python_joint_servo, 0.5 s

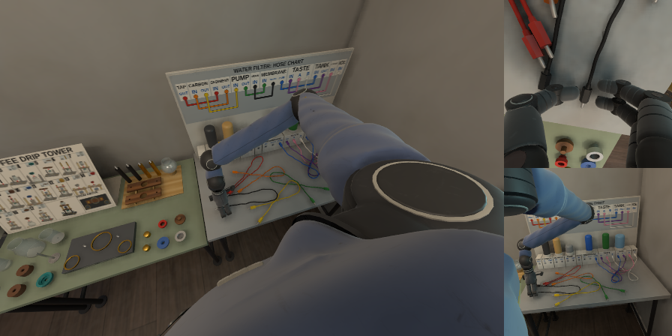R joints 69 38 -107 113 -67 -27 -12, 558 -152 15, 1 2 -100, -99 12 -1, 26, tips 0 -25 159, 15 23 160, -15 23 160. Torso joints 875. Base. Head -34 52. Camera 119 -50 903, 51 -35 -79, -57 -82 0
arm.servo_j([1.209, 0.669, -1.863, 1.964, -1.161, -0.465, -0.212])
arm.gripper.move(0.026)
arm.move_thumb(0.000, -0.025, 0.159)
arm.move_index(0.015, 0.023, 0.160)
arm.move_middle(-0.015, 0.023, 0.160)
torso.move(0.875)
base.move(0.000, 0.000, 0.000)
head.move(-0.601, 0.901)

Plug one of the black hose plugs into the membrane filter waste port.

arm.servo_j([1.202, 0.662, -1.880, 1.942, -1.139, -0.466, -0.227])
arm.move_thumb(0.000, -0.026, 0.159)
arm.move_index(0.015, 0.024, 0.160)
arm.move_middle(-0.015, 0.024, 0.160)
